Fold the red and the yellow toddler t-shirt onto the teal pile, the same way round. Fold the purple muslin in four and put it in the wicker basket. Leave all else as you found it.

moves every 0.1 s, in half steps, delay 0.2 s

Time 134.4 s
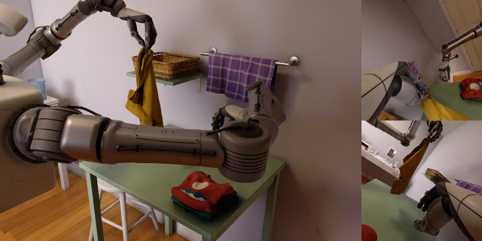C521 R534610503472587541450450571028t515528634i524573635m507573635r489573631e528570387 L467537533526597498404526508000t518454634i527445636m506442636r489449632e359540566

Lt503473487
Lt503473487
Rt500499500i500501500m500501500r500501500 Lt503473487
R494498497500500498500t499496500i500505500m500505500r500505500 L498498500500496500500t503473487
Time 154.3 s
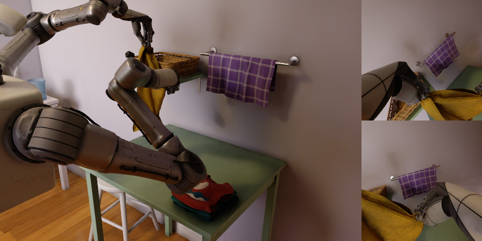C521 R486573525499560580597480516000t517544635i527554636m502552636r489549630e500617444 L465538553517597519422525443000t518453634i527446636m507441636r489449632e357525561

R493480491489482491500t504530486 L475504497502514504500t503473487
R493480491489482491500t504530486 L475504497502514504500t503473487
R495480490489480491500t504530486 L475506497502516504500t503473487
R493480493489480491500t504530486 L476508499502516504500t503473487
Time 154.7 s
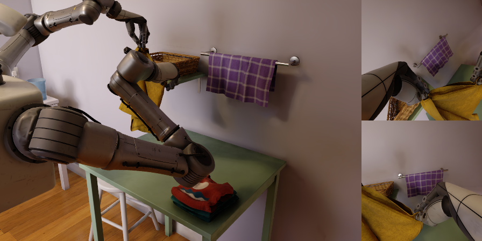C521 R484569523494569573591474531000t517544635i527554636m502552636r489549630e506610443 L459539553518597519415524454000t518453634i527446636m507441636r489449632e350527562

R493480493489482491500t504530486 L475508497502514504500t503473487
R493480491489482489500t504530486 L475508495502514504500t503474487
R495478490489482489500t504530486e527460485 L475508495502516504500t503474487
R495478490489482491500t504530486e537448474 L475510497502516504500t503473487
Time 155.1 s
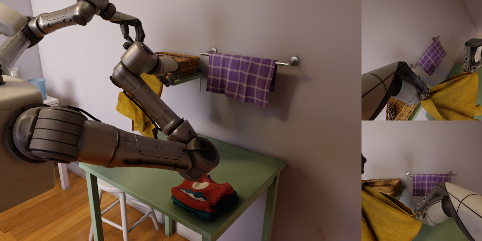C521 R483566522490575565584471546000t517544635i527554636m502552636r489549630e509605442 L454541552517597519410523464000t518452634i527445636m507441636r489449632e344529563

R495478490489482491500t503530486e539442468 L475512495504516504500t503473487
R493478491489480491500t503529486e536440466 L475512495504514504500t503474487
R493476493489480491500t503529486e533438468 L475512495502514504500t503474487
R493478491489482491500t503529486e529440469 L475514495502514504500t503474487
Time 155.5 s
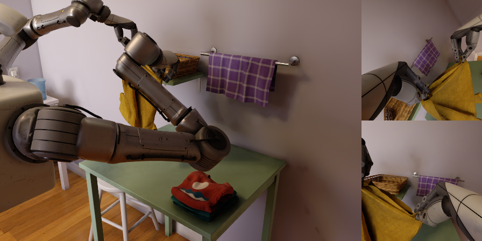C521 R482562520487580558576470558000t517544634i527554636m502552636r489549630e515595438 L450544552517597519406522474000t518452634i527445636m507441636r489449632e338531564

R493478491489482491500t503529486e520452478 L475514495502516504500t503474487
R493476493489480491500t503529486e511462489 L473514495502516504500t503474487
R493476493489480491500t503529486 L475514495502516504500t503474487
R493478493489482491500t503529486 L475516495502514504500t503474487
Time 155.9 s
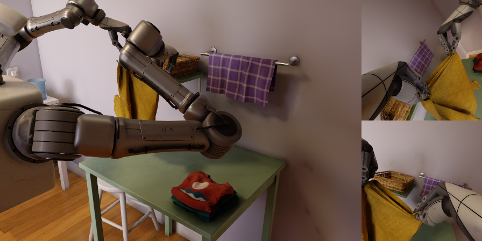C521 R480558519486586549565471570000t518545634i527554636m502552636r489549630e521582433 L444547551517597520403520485000t518452634i527445636m507441636r489449632e331533564

R493480493491484493500t503529486 L479514494502512504500t503474487
R493482493491486495500t503529486 L481510494502512504500t503474487
R497484492493490495500t503529486 L485508494502510502500t503474487
R497490494495492494500t503529486 L487506495500506502500t503474487
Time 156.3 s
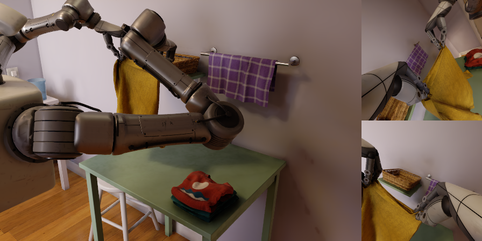C521 R479554517485591540553473580000t518545634i527555636m502552636r489549630e522575432 L440551551517597520402518496000t518452634i527445636m507441636r489449632e326534564

R498494496t503529486 Lt503474487
Rt503529486 Lt503474487
Rt503529486 Lt503474487
Rt503529486 Lt503474487
